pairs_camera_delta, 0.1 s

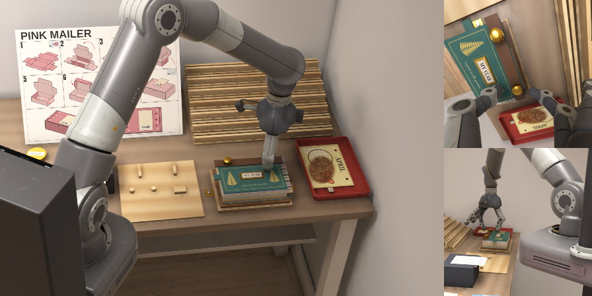R 124 12 1881, -6 73 68, 21 -66 72, 52, tips 0 -42 176, 30 122 159, 0 33 178, -30 122 159. Base. Camera 1363, 6 -73 -68

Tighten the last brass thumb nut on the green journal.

position x=+0 y=-18 z=-22 rotation rx=+0.1 ry=-1.1 rz=-1.0 grip=-5 thumb thumb_x=+0 thumb_y=+6 thumb_z=+0 index index_x=+0 index_y=+2 index_z=-2 middle middle_x=+0 middle_y=+0 middle_z=+0 ring ring_x=+0 ring_y=+1 ring_z=-2 | base forward=+0 left=+0 turn_left=+0.0
